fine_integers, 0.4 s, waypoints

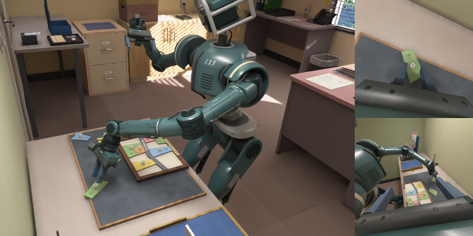R 296 -255 434, 21 91 -35, 97 -17 15, 110. L 624 119 68, 44 8 -90, 18 -98 0, 33. Base. Camera 787 1065 838, -41 -78 -48, -89 45 4
29558,-25536,43373,-15782,-14801,-12471,11000,62374,11869,6773,-30110,-2708,-7093,3347,0,0,0

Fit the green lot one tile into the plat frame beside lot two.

29554,-25550,43371,-15778,-14798,-12472,11000,62497,11957,5560,-30117,-2681,-7099,3347,-21,18,0
